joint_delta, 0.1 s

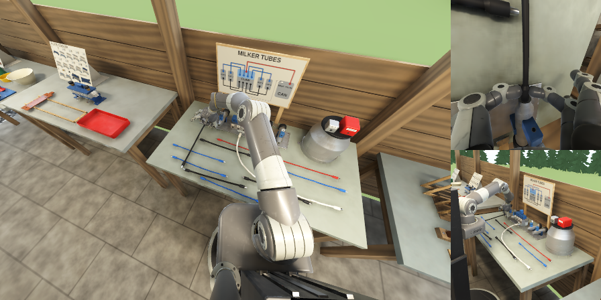R joints -8 73 22 54 -14 45 -67, 795 338 41, 17 38 -91, 31 85 42, 10, tips 0 -19 156, 30 95 176, 0 15 159, -30 95 176. Torso joints 826. Base. Head 2 56. Camera 12 159 863, 56 2 -83, 3 -100 0

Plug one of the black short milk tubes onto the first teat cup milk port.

R501498501505501498501490t500499500i500501500m500500501r500500500 B500500500 E500500
